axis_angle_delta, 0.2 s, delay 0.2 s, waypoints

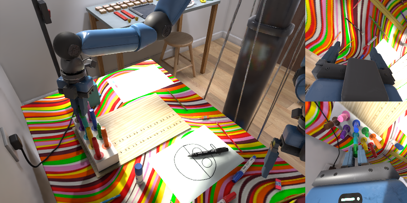R 658 -309 198, 10 4 -99, -47 88 -2, 15. L 503 284 234, 34 9 -94, 26 -97 1, 94. Base. Camera 905 205 711, -57 -47 -67, -64 77 0

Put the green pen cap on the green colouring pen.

right position: -0.9 -0.5 -2.6; rotation: 0.36 0.89 -0.27 1.1; gripper: 0.6
left position: 0.3 -0.3 -0.1; rotation: 0.59 0.81 0.01 0.3
base: 0.0 0.0 0.0
